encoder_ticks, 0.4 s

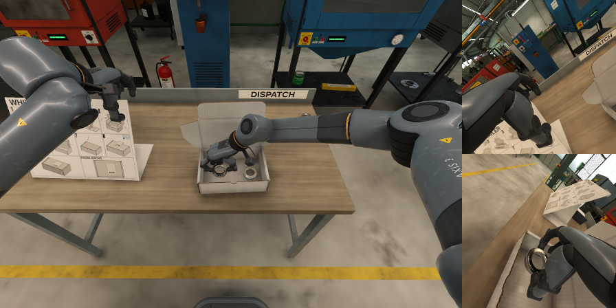R joints 78 39 -103 75 -46 30 118, 540 40 888, 0 0 -100, 13 99 0, 30, tips 17 15 110, 27 78 111, 6 45 63, -14 43 57. L joints 18 65 -8 133 42 -81 47, 556 272 1150, 22 0 -98, -98 0 -22, 39, tips 17 -9 116, 27 -84 118, 6 -44 74, -13 -40 67. Torso joints 715. Base. Head 0 50. Camera 127 1 1465, 64 0 -77, 0 -100 0
2932,2494,880,2904,1526,2390,3385,30,17,15,110,27,78,111,6,45,63,-14,43,57,2256,2783,1961,3565,2529,1131,2586,39,17,-9,116,27,-84,118,6,-44,74,-13,-40,67,715,0,0,2048,2048,2617

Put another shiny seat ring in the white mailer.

2844,2426,896,2792,1544,2382,3296,15,18,25,108,27,69,109,6,45,64,-14,43,57,2256,2782,1962,3566,2529,1131,2587,39,17,-8,116,27,-85,118,6,-44,75,-13,-40,66,715,0,0,2048,2048,2616
